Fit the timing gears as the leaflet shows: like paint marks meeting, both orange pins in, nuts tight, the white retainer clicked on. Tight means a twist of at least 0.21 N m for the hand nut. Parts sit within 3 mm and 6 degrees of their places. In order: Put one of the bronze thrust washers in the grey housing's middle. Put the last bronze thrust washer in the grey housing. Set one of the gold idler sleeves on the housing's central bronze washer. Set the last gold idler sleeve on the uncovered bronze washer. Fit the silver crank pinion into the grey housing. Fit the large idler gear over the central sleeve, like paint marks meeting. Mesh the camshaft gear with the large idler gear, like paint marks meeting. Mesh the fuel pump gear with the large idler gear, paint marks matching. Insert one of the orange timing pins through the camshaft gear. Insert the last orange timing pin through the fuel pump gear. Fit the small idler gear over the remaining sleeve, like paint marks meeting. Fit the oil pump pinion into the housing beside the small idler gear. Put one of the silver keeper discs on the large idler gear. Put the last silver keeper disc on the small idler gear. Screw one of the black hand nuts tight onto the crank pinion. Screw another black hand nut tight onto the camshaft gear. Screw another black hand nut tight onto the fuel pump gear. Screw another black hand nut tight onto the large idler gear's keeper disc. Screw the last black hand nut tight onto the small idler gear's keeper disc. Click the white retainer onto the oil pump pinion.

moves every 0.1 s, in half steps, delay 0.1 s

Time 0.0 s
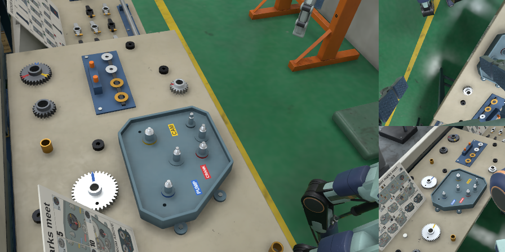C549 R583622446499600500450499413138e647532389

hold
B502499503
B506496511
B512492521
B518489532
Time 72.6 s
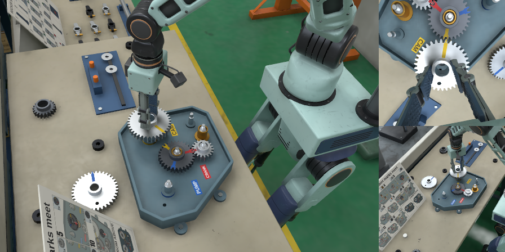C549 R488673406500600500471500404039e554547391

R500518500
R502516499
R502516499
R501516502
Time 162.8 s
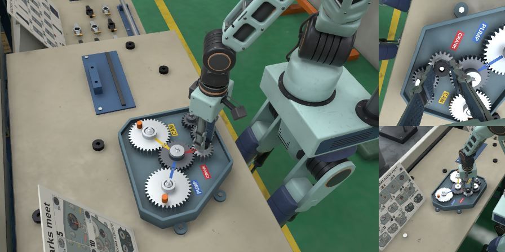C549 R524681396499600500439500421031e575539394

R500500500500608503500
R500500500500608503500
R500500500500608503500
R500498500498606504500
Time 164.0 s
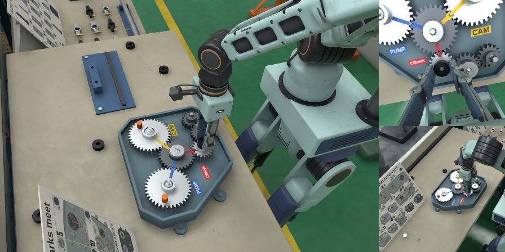C549 R523681396499600500464500593035e584553368

hold
R502502499500492500500
R502502499502454499500
R501500502502412499500e487472537
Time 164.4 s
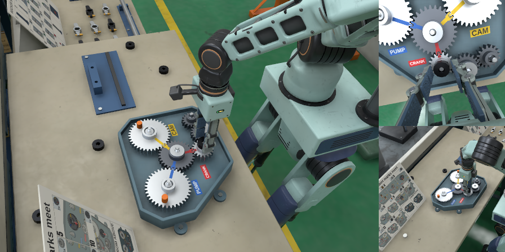C549 R523681396499600500462499592040e585553368

R498498501502394499500
R500500500502392499500
R500500500500394500500
R500500500502392499500
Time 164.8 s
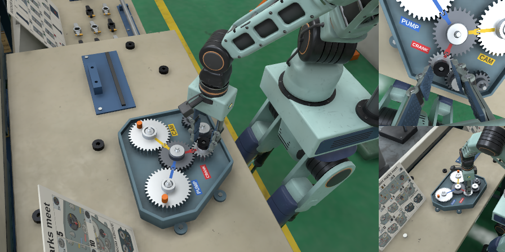C549 R524681396499600501410499543040e581546377

R500500500502392499500
R499500498502394499500
R500500500502394499500
R500498500500392497500e484488536
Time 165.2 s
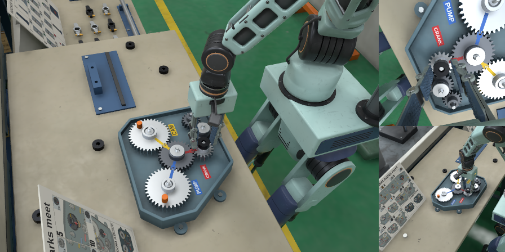C549 R524681396498600501407499463040e577541389

R500500500500394497500
R500500500502394499500
R500500500502392499500
R502500499502392499500
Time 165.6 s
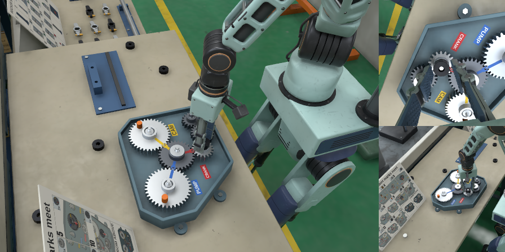C549 R523681396499600501464500407040e573538397

R500500500502392499500
R500500500500394497500
R500500500500394497500
R500500500502392499500e495498514
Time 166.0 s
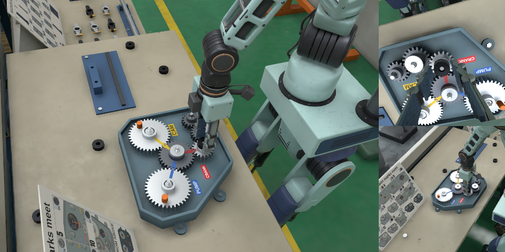C549 R523681396499600501543501410040e571537403

R502500499500394500500
R502500499500392500500
R498500501502392499500
R500500500502392499500
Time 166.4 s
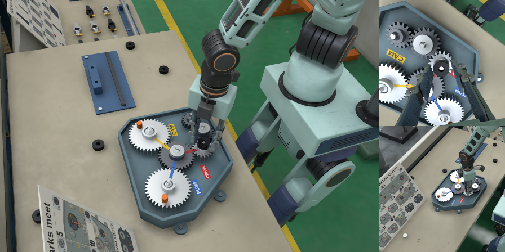C549 R524681396498600500595502470040e569536407

R500500500502392499500
R500500500502392499500
R500500500502392499500
R500500500502392499500e496498508
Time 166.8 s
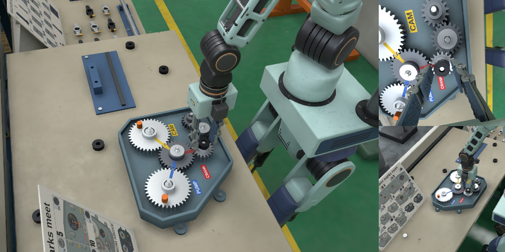C549 R523681396499600501586501550040e568536410

R500500500500392500500
R502500499499400498500
R501500502502438499500
R500500500500478500500
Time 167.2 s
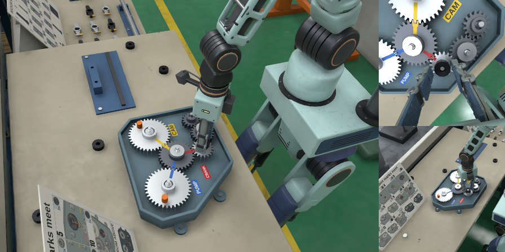C549 R524681396499600500524500597040e566536413

hold
hold
hold
R500500500500500500478
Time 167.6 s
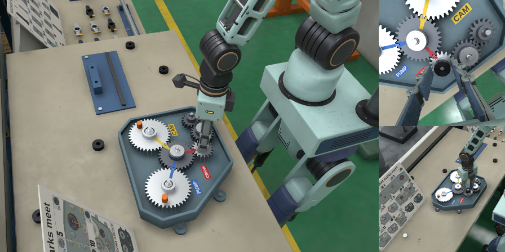C549 R524681396499600500515500599040e566536413

hold
hold
hold
hold
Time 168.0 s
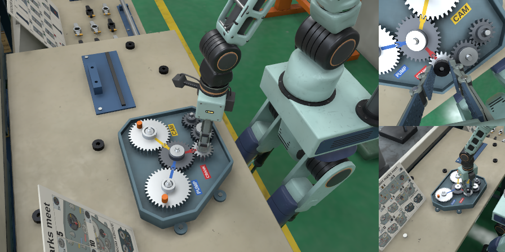C549 R524681396499600500515500599032e566536413

hold
hold
hold
R499500498500546500500
R499500498500592500500
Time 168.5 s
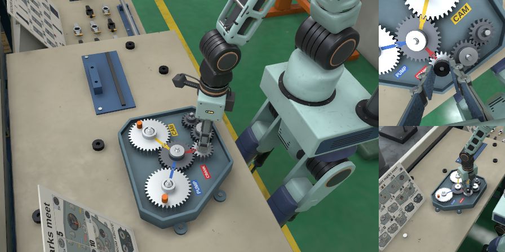C549 R524681396499600500515500599031e566536413

R499500498498606501500
R500500500498606501500
R500500500498606501500e510502483
R500500500500608503500
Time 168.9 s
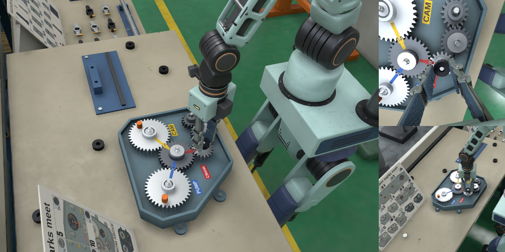C549 R524681396499600501577500563031e567536411

R500500500500606503500
R500500500498606504500
R500500500498608504500
R500500500500608503500
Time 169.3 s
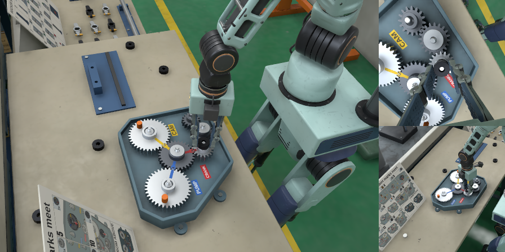C549 R524681396499600501599501487031e569536407

R500500500500606503500
R500500500500606503500
R500500500500608503500e512504476
R500500500500608503500
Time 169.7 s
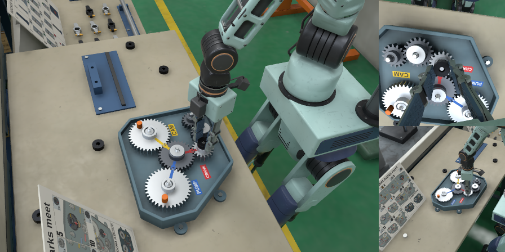C549 R524681396499600500558501419031e570537404

R500500500500606503500
R500500500498608501500
R500500500498606501500
R500500500498606501500e515508467
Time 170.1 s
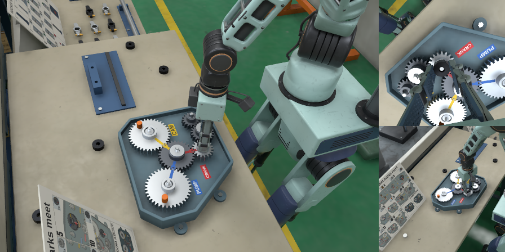C549 R524681396499600500480500402031e573538398

R500500500498606501500
R500500500500606503500
R500500500500608503500
R500500500498606504500
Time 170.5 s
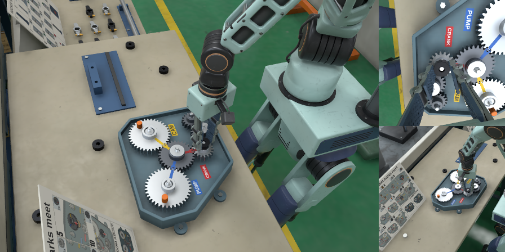C549 R524681396500600501415500447031e576540390

R500500500498606504500e524520455
R500500500500608503500
R500500500500608503500
R500500500501606504500
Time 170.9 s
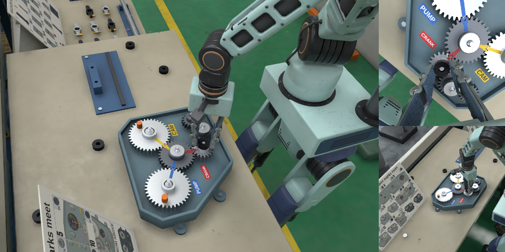C549 R524681396500600500403500526031e579545380

R498500501502606503500
R498498501501598502500
R498498501501560502500
R498498501501520502515
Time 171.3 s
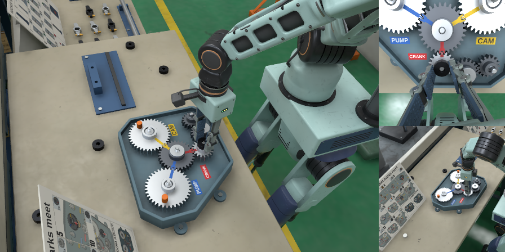C549 R524681396499600500450500587031e583552369

R498498501501504502510
hold
hold
R500502500500492500500
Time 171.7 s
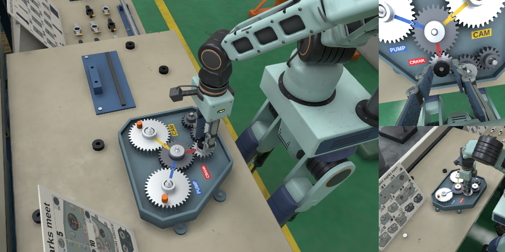C549 R523681396499600500459499591041e584553368

R500502500502454499500
R500500500502412499500
R502500499502396499500
R501500502502392499500
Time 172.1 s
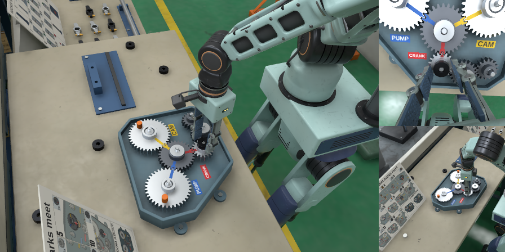C549 R523681396499600500430499572041e582550373

R500500500502392499500e481470551
R500500500500392500500
R500500500502394499500
R500498500502392499500
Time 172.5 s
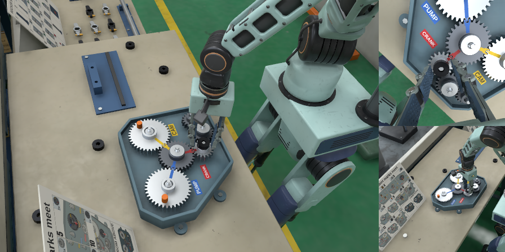C549 R524681396498600500400498498041e578543385

R499498498500392497500e483486537
R500500500500392497500
R502500499502392499500
R500500500502392499500
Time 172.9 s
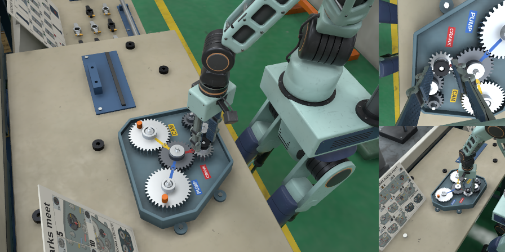C549 R523681396499600500433500425041e574539393

R500500500502392499500
R500500500502394499500
R502500499502392499500
R500500500500394497500
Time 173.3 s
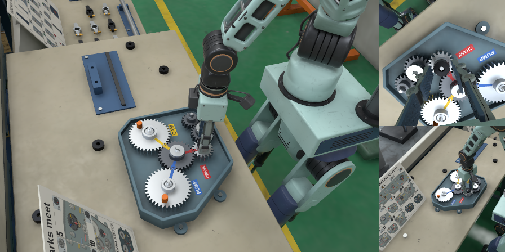C549 R523681396498600501510501400041e572537400

R500500500500394497500e491498514
R500500500500394500500
R502500499500392500500
R500500500502392499500
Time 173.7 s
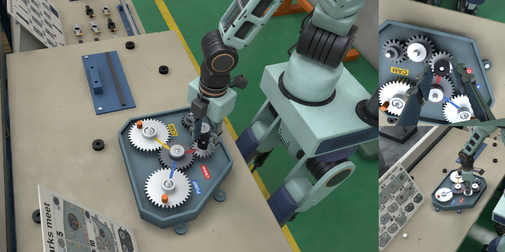C549 R524681396499600500579501439041e570537405

R500500500502392499500
R500500500502390499500
R500500500502392499500
R500500500502392499500
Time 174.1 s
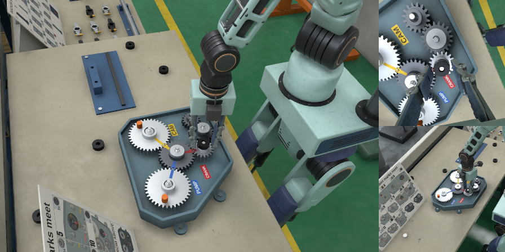C549 R524681396499600501599501517041e568536409

R500500500502394499500
R500500500500394500500e496500508
R500500500499392498500
R502500499502400499500
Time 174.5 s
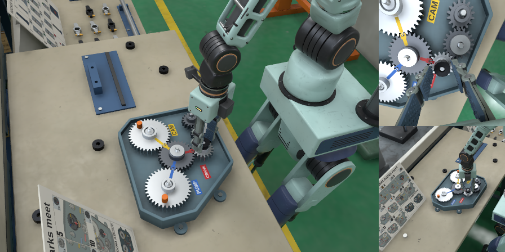C549 R523681396498600501555500584041e567536411

R500500500500438500500
R500500500500478500500
hold
hold
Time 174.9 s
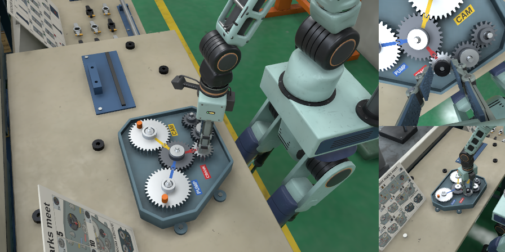C549 R524681396499600500509500600041e566536413

hold
R500500500500500500477
hold
hold
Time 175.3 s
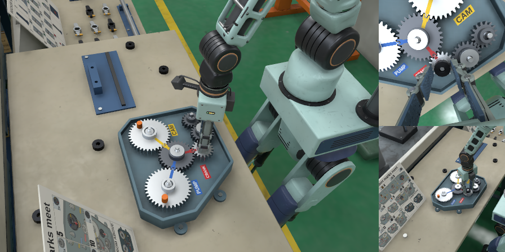C549 R524681396499600500509500600035e566536413

hold
hold
hold
hold
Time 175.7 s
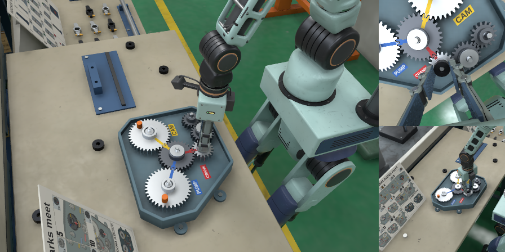C549 R524681396499600501509499600031e566536413

hold
R499500498500540500500
R500500500498580501500
R500500500498596501500
R500500500498596501500
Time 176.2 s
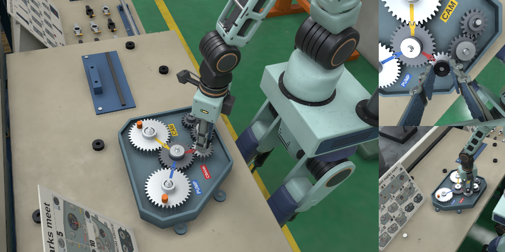C549 R524681396499600501546500589031e566536412

R500500500498596501500
R500500500498594501500
R500500500497594502500e509500486
R500500500498594504500
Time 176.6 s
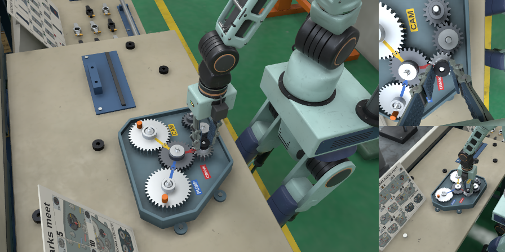C549 R524681396500600501593500537031e567536409

R500500500500596503500
R500500500500592503500
R500500500500576503500
R500500500500560503500
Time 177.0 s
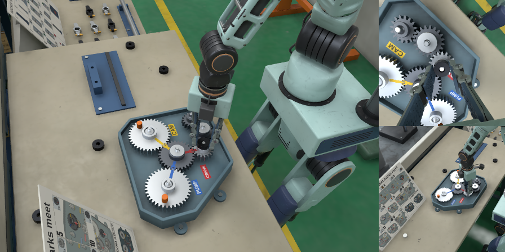C549 R524681396500600500595501468031e568536406

R500500500500552503500
R500500500500552503500
R500500500500554503500
R500500500501552502500
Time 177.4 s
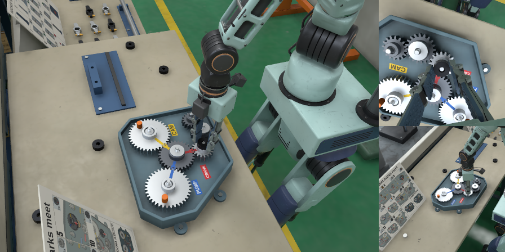C549 R524681396499600500575501434031e569537405

R500500500500534500500
hold
hold
R500500500500504500515
